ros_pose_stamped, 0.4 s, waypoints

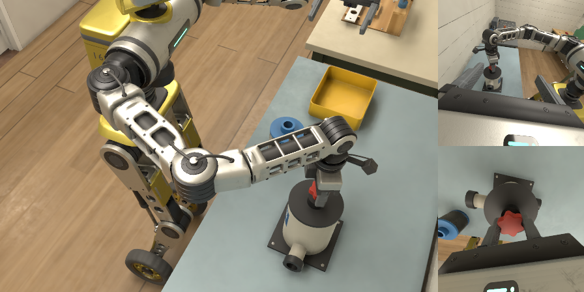R 539 -178 210, 0 0 -100, 34 -94 0, 44. L 463 103 475, -10 -94 -33, -99 14 -7, 110. Base. Camera 539 -800 1114, -23 57 -78, 93 38 0
right_pose: {position: {x: 0.5387, y: -0.1775, z: 0.2102}, orientation: {x: 0.985, y: 0.174, z: 0.001, w: 0.000}}
right_gripper: {position: 0.0437}
left_pose: {position: {x: 0.4629, y: 0.1033, z: 0.4754}, orientation: {x: 0.521, y: -0.628, z: 0.401, w: 0.416}}
left_gripper: {position: 0.1100}
base: {forward: 0.0000, left: 0.0000, turn_left: 0.000}

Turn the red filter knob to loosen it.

right_pose: {position: {x: 0.5387, y: -0.1774, z: 0.2102}, orientation: {x: 0.984, y: 0.177, z: 0.001, w: 0.000}}
right_gripper: {position: 0.0627}
left_pose: {position: {x: 0.4629, y: 0.1032, z: 0.4753}, orientation: {x: 0.521, y: -0.628, z: 0.401, w: 0.416}}
base: {forward: -0.0002, left: 0.0000, turn_left: 0.000}
